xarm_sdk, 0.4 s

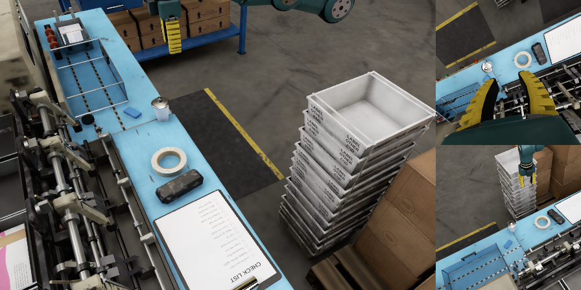R 446 -136 380, 0 1 -100, 16 99 1, 43. Camera 707 624 827, -32 -61 -73, -88 47 0
arm.set_servo_cartesian([445.5, -136.1, 379.6, 179.7, -0.2, 171.1])
arm.set_gripper_position(400)

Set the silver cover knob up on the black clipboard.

arm.set_servo_cartesian([455.8, -228.3, 393.7, 180.1, 0.0, 164.6])
arm.set_gripper_position(393)
